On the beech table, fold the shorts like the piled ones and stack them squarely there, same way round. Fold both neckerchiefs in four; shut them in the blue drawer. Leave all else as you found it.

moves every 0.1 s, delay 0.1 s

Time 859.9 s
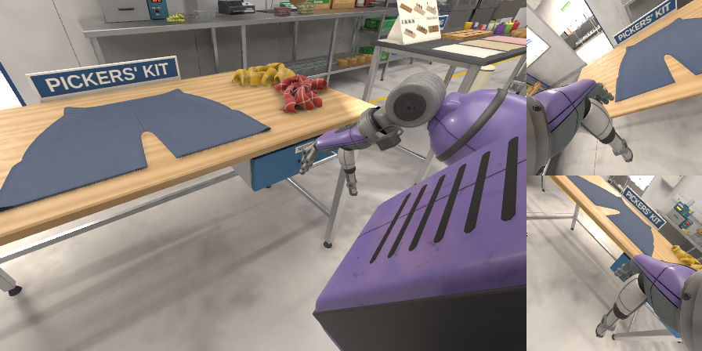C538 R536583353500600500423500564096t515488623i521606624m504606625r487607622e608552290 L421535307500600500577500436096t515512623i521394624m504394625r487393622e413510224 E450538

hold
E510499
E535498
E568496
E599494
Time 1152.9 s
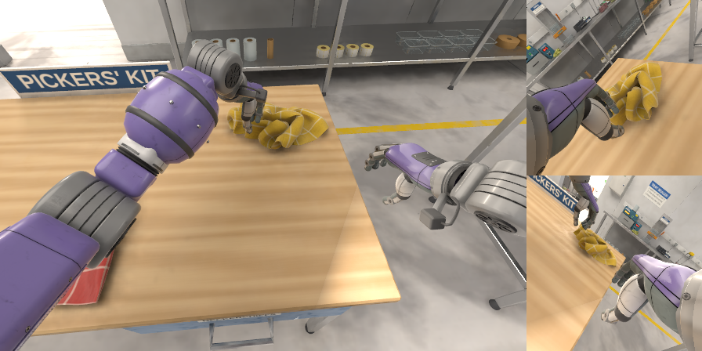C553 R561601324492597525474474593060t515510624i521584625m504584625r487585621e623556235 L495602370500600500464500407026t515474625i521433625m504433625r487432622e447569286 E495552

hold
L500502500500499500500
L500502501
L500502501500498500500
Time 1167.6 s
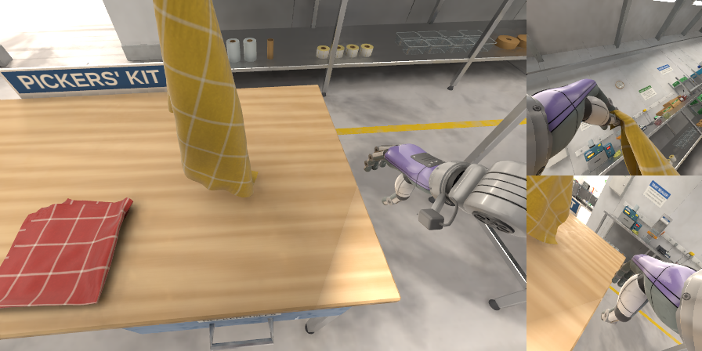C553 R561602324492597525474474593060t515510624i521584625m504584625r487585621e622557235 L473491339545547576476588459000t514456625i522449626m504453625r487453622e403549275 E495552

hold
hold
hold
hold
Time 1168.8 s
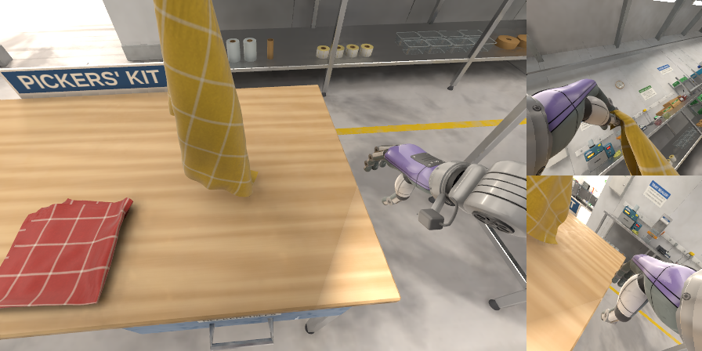C553 R561602324492597525474474593060t515510624i521584625m504584625r487585621e622557235 L473491339545547576476588459000t514456625i522449626m504453625r487453622e403549275 E495552

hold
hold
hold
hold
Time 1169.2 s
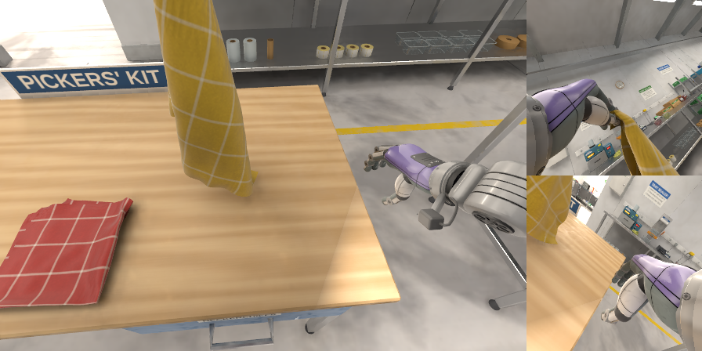C553 R561602324492597525474474593060t515510624i521584625m504584625r487585621e622557235 L473491339545547576476588459000t514456625i522449626m504453625r487453622e403549275 E495552

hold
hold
R496498500t500503500i500499500m500499500r500499500 L498502500
R491497501499501500500m499500500r500495500 L495505501
R486496502498501499500t501512499i500494500m500497500 L492508501
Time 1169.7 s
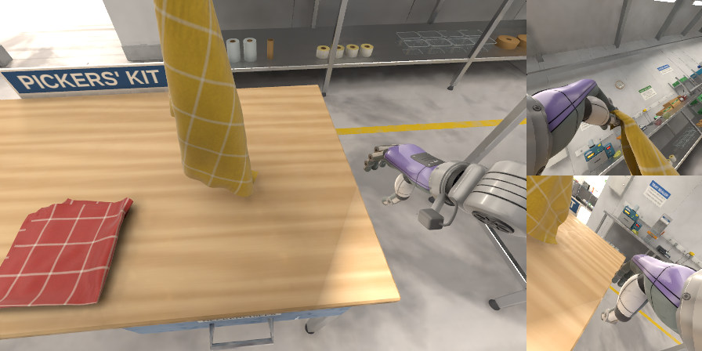C553 R560602324492597525474474593059t515510624i521584625m504584625r487585621e622557235 L473491339545547576476588459000t514456625i522449626m504453625r487453622e403549275 E495552

R482495502497501499500t500502500i500498500m500498500r500498500 L490510502499500500500
R479494503497502499500t500506500i500496500m500497500r500499500 L488512502
R476494503497502499500t500497500i500499500m500497500 L487514502499500501500
R473494503497502499500t500498500 L486516502
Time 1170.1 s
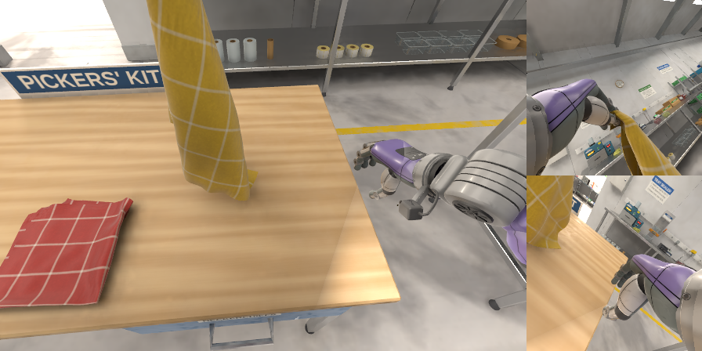C553 R553600325494598521476478595049t515516624i521580625m504582625r487581621e618565241 L469495340545548575476588459000t514456625i522449626m504453625r487453622e400552271 E495552

R472495503496502499500 L486515502499500501500
R472497504496502499500 L486515502
R473498504496501499500 L485516502498500500500
R473499503496501499500 L486517502
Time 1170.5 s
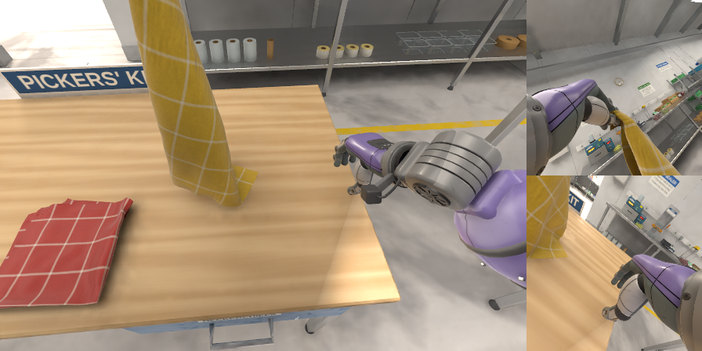C553 R542598326496599516479483596049t515515624i521579625m504579625r487580621e608575251 L463502341544549575474587458000t514456625i522449626m504453625r487453622e396555264 E495552

R473499503496502499500 L486516502499500501500
R473500504497502499500 L486516502499500501500
R473501504497501500500 L486516502499500501500
R473501504496501500500 L487516501499500501500
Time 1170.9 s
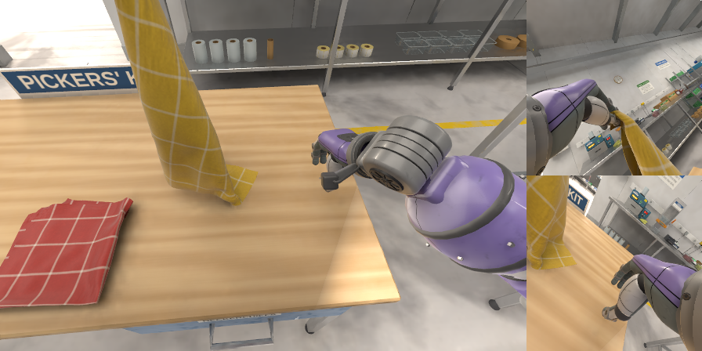C553 R531598327498599511481489597049t515515624i521579625m504579625r487580621e596582262 L457509341544551574474586456000t514456625i522449626m504453625r487453622e392557257 E495552

R473501503496501499500 L487516501499500501500
R473502503496502499500 L487516501498500500500e491498482
R473503503496502499500 L487516501
R477503503497501499500 L488515501499500501500
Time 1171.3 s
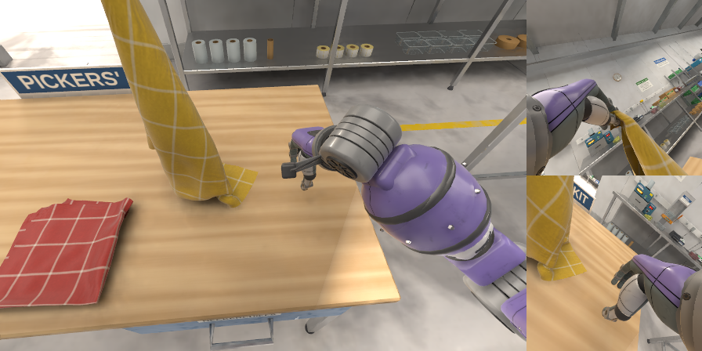C553 R519598328499600505482495598049t515515624i521579625m504579625r487580621e583585269 L452516342544553573473585454000t514456625i522449626m504453625r487453622e388557250 E495552

R480504503497501500500 L490514501499500501500
R485503503 L493509501
R489502501499500500500 L495506500
R494501500 L497504500
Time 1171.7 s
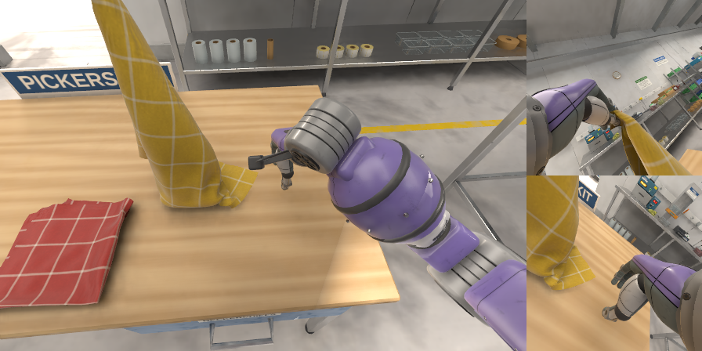C553 R511600330500600501484499599049t515515624i521579625m504579625r487580621e574587274 L447521342543554572472584453000t514456625i522449626m504453625r487453622e386557245 E495552

L499501500
hold
hold
hold
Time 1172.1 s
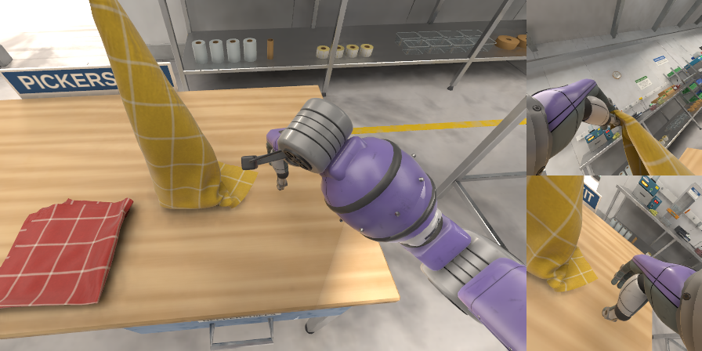C553 R509600330500600500484500599049t515515624i521579625m504579625r487580621e573587274 L446522342543554572472584453000t514456625i522449626m504453625r487453622e385557244 E495552

hold
hold
hold
hold
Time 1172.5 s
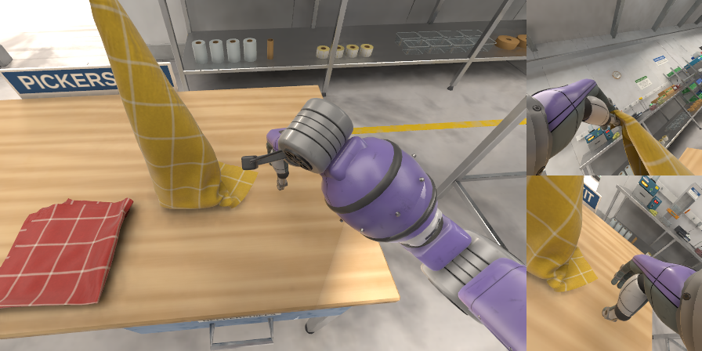C553 R509600330500600500484499599049t515515624i521579625m504579625r487580621e573587274 L447522342543554572472584453000t514456625i522449626m504453625r487453622e385557244 E495552

hold
hold
hold
hold
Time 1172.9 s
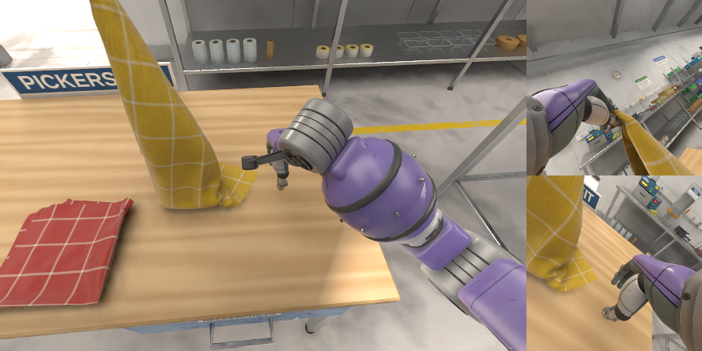C553 R509600330500600500484499599049t515515624i521579625m504579625r487580621e573587274 L447522342543554572472584453000t514456625i522449626m504453625r487453622e385557244 E495552

hold
hold
hold
hold
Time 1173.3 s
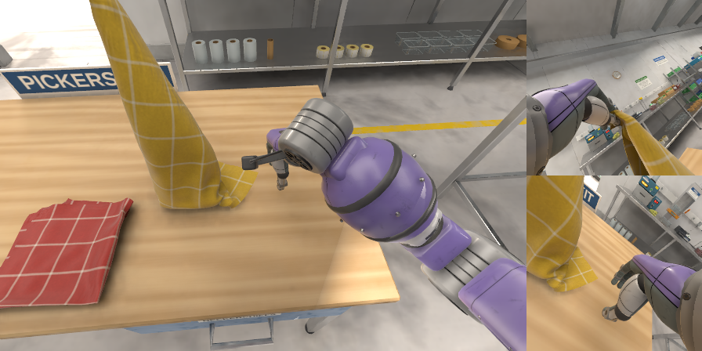C553 R509600330500600500484499599049t515515624i521579625m504579625r487580621e573587274 L447522342543554572472584453000t514456625i522449626m504453625r487453622e385557244 E495552

hold
hold
hold
R497500501500502500500t500498500i500501500m500501500r500501500
R494500501500505500500
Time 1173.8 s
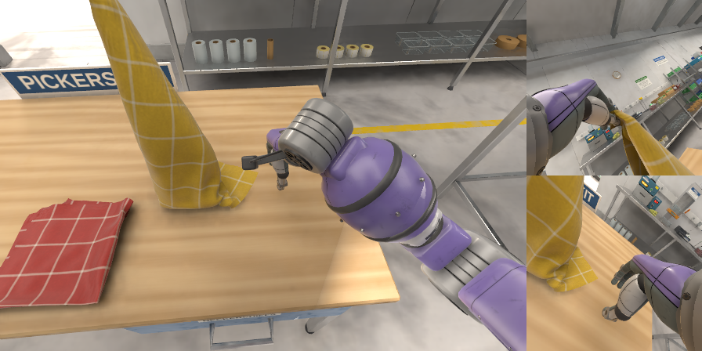C553 R509600330500600500484499599049t515515624i521579625m504579625r487580621e573587274 L447522342543554572472584453000t514456625i522449626m504453625r487453622e385557244 E495552

R491501501500507500500
R488503501500509500500e484502506
R485506501500511500500
R485507501500511500500
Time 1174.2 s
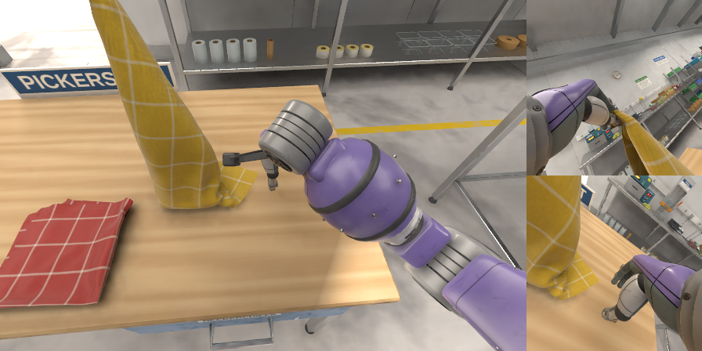C553 R505601330500600500496500600052t515513624i521580625m504580625r487581621e568587276 L447522342543554572472584453000t514456625i522449626m504453625r487453622e385557244 E495552

R484508501500511500500
R484510501500512500500
R483512500500512500500
R483513500500511500500
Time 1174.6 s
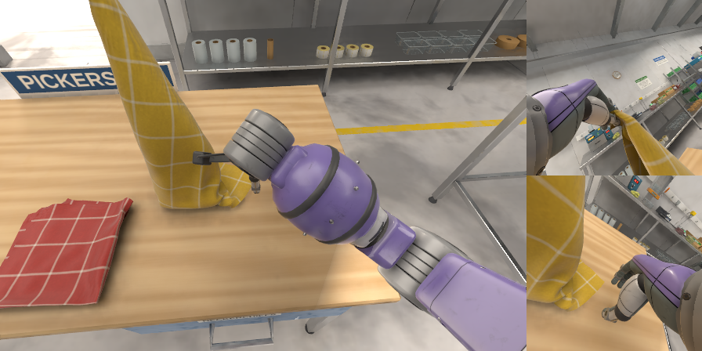C553 R498605331499600500513500599052t515513624i521580625m504580625r487581621e558589277 L447522342543554572472584453000t514456625i522449626m504453625r487453622e385557244 E495552

R483514500500511500500
R483514500500511500500
R484516499500511500500
R485518499500510500500
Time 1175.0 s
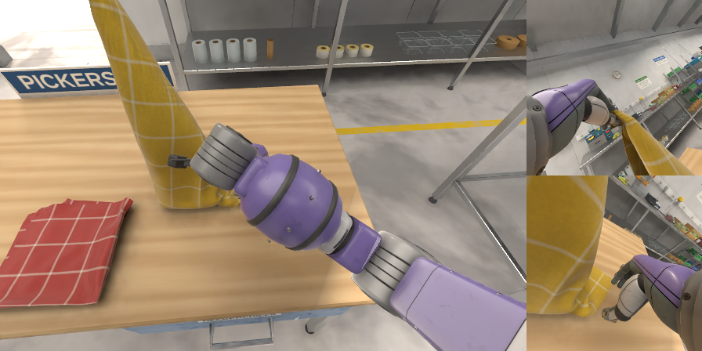C553 R491611330500600500529500596052t515513624i521580625m504580625r487581621e548590275 L447522342543554572472584453000t514456625i522449626m504453625r487453622e385557244 E495552

R488517499500508500500
R490513499501506500500
R495507499
hold
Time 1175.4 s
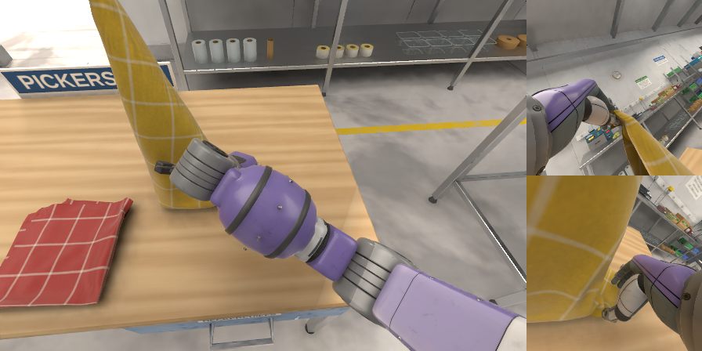C553 R486617330500600501539500592052t515513624i521580625m504580625r487581621e541591273 L447522342543554572472584453000t514456625i522449626m504453625r487453622e386557244 E495552

R500500500
R500500500
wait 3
R500502500
R500503500
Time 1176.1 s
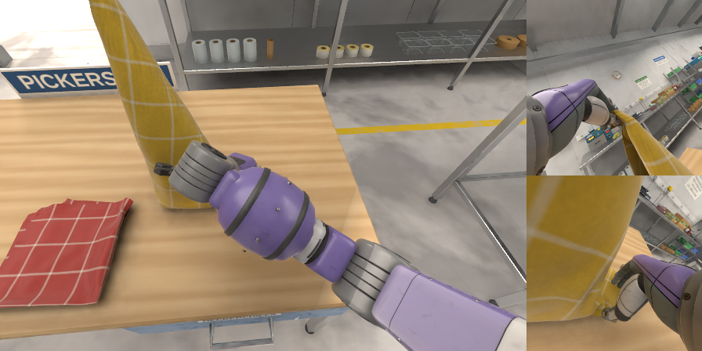C553 R486617330500600501539500592052t515513624i521580625m504580625r487581621e541591273 L447522342543554572472584453000t514456625i522449626m504453625r487453622e385557244 E495552

R500504500
R500504500
R500504500
R500504500
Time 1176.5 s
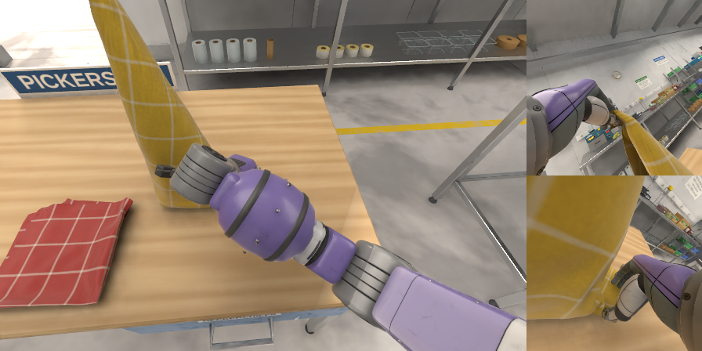C553 R486619330500600501539500592052t515513624i521580625m504580625r487581621e541592273 L447522342543554572472584453000t514456625i522449626m504453625r487453622e385557244 E495552

R500504500
R500504500
R500505500
hold
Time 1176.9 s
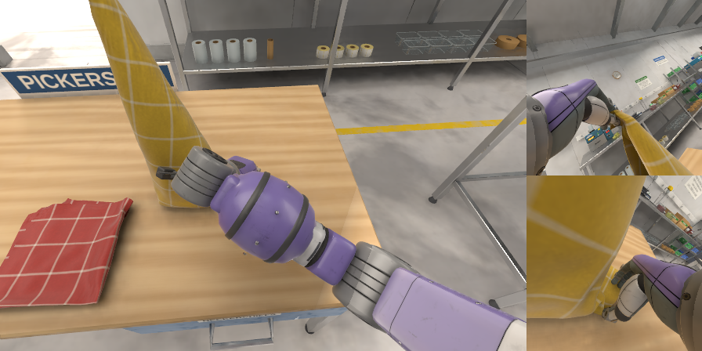C552 R486620330499600501539499592052t515513624i521580625m504580625r487581621e541592272 L447522342543554572472584453000t514456625i522449626m504453625r487453622e385557244 E495552

Rt501501501
R501504500m500501501
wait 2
Rt500505500i500495500m500495500r500495500
R500504500499500499500
Ri500495500m500495500r500495500
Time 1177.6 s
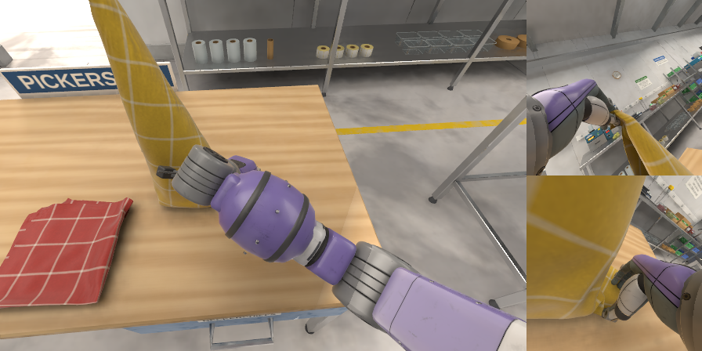C552 R486620330499600500539500592049t515513625i521577625m504578625r487578621e541592272 L447522342543554572472584453000t514456625i522449626m504453625r487453622e385557244 E495552

Rt500505500i500495500m500495500r500495500
Rt501505500i500495500m500495500r500495500
R501503499i500495500m500495500r500495500
Rt501506500i500495500m500495500r500495500
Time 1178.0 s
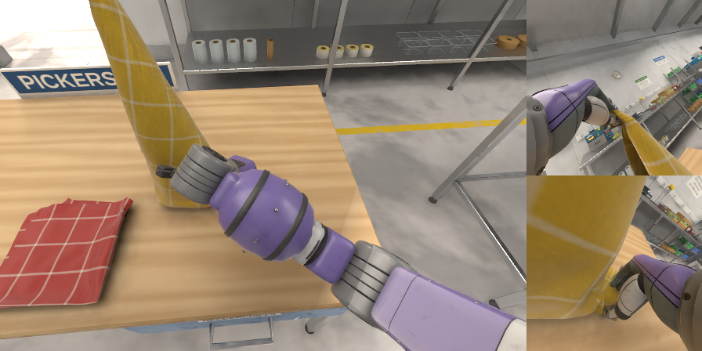C552 R486620330500600500539500592041t514516625i521572625m504571625r487572621e540592273 L447522342543554572472584453000t514456625i522449626m504453625r487453622e385557244 E495552

R501504500500500500500t500506500i500495500m500495500r500496500
Rt500506500i500495500m500495500r500496500
Rt500507499i500495500m500495500r500496500
Rt500508499i500495500m500495500r500496500
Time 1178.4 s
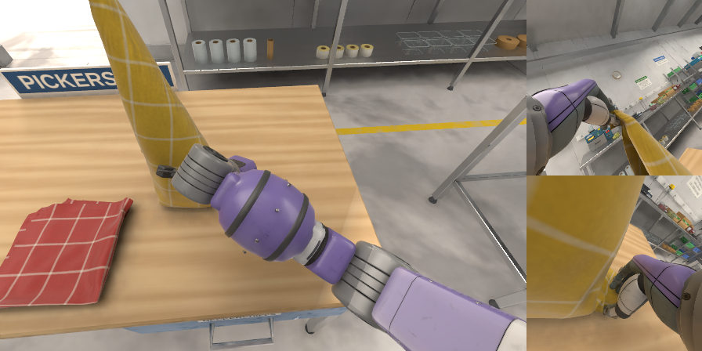C552 R486619330499600500539501592032t515519625i521567626m504565625r487567621e541592273 L447522342543554572472584453000t514456625i522449626m504453625r487453622e385557244 E495552

Rt501507500i500494500m500495500r500496500
Rt500505500i500494500m500495500r500496500
Rt500505500i500494500m500495500r500496500
R500504499t500506500i500494500m500495500r500495500
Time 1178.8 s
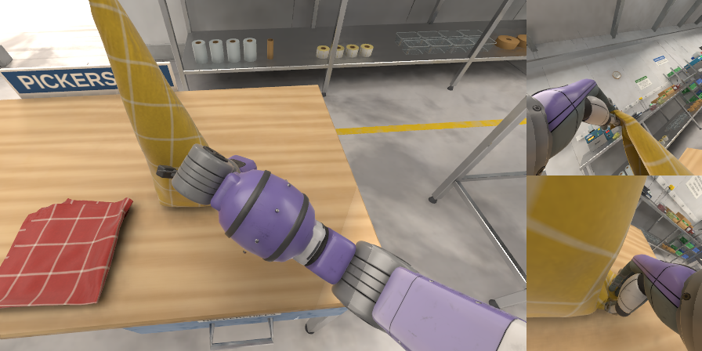C552 R486619330499600500539500592020t515525625i521561626m504559625r487562621e541592272 L447522342543554572472584453000t514456625i522449626m504453625r487453622e385557244 E495552

Rt500506500i500494500m500495500r500495500
Rt500507500i500493500m500495500r500495500
Rt501507499i500493499m500495500r500495500
Rt500507500i500492499m500495500r500495500
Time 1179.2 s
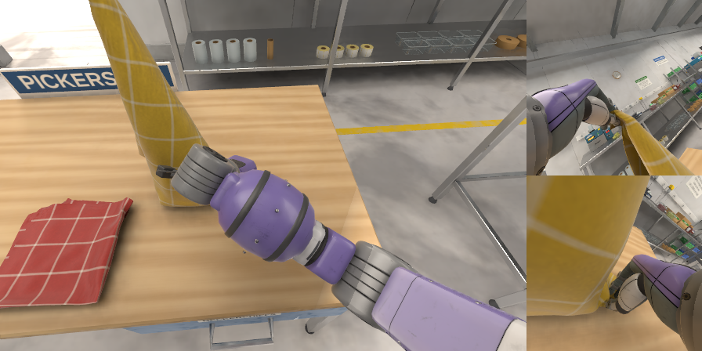C552 R486619330499600500539500592007t515531625i521554626m504553625r487556621e541592272 L447522342543554572472584453000t514456625i522449626m504453625r487453622e385557244 E495552

Rt500507500m500494500r500495500
Rt501510498i500494498m500497499r500494500
R501504500t503526490i498485494m501492496
Rt505540480i497478488m502488493
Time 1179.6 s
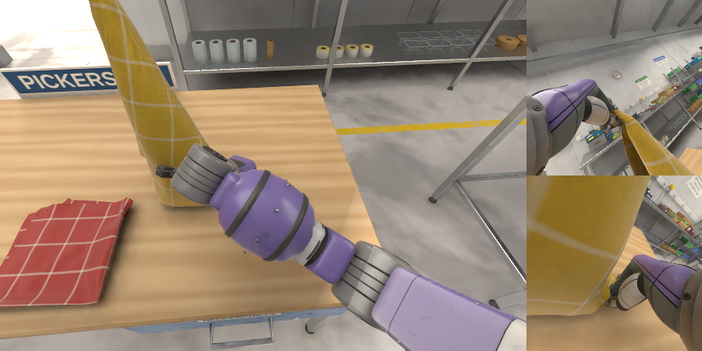C552 R486619330499600500539501592000t515534625i521548625m504549626r487549622e541592273 L447522342543554572472584453000t514456625i522449626m504453625r487453622e385557244 E495552

Rt506542477i496477487m501488493
R501503500i495479488
hold
Rt507538479
